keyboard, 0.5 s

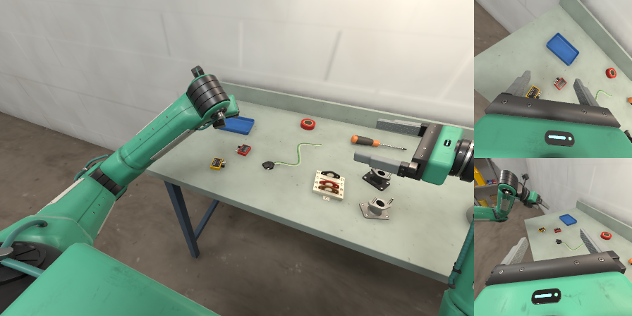R 278 271 339, -70 23 67, 67 -11 74, 110. L -54 363 557, 3 71 70, 97 -19 16, 91. Camera 548, 0 69 72, 100 0 0

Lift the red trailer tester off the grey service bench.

R> a18 f20 w27 k3 q7 l3 L> d81 f77 w31 k10 q32 j3 x5
